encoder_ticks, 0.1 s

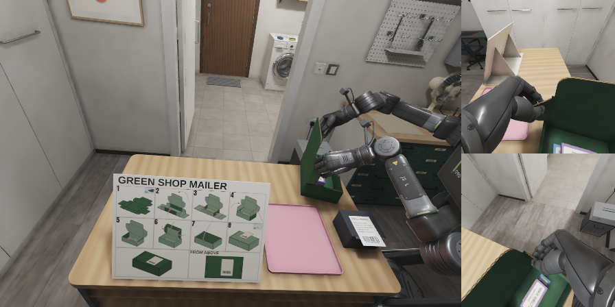R joints 95 35 -78 95 59 -89 142, 609 -132 1048, 44 52 -73, 38 -84 -38, 1, tips 15 39 124, 20 55 125, 4 56 125, -13 53 122, -28 53 110. L joints 79 33 -60 101 40 -84 101, 614 108 1048, 34 -46 -82, -83 -55 -3, 0, tips 15 -39 124, 21 -52 125, 4 -53 125, -13 -53 122, -28 -51 109. Torso joints 264. Base. Camera 804 836 1564, 15 -78 -61, -96 -27 10
3134,2446,1162,3132,2723,1036,3666,1,15,39,124,20,55,125,4,56,125,-13,53,122,-28,53,110,2951,2429,1361,3192,2498,1097,3195,0,15,-39,124,21,-52,125,4,-53,125,-13,-53,122,-28,-51,109,264,0,0,2048

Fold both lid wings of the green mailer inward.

3128,2445,1171,3131,2728,1035,3695,0,17,59,117,20,45,122,4,50,123,-12,48,120,-28,53,110,2959,2386,1365,3179,2481,1002,3293,1,17,-58,116,20,-45,122,5,-47,123,-12,-48,120,-28,-51,109,264,0,0,2048
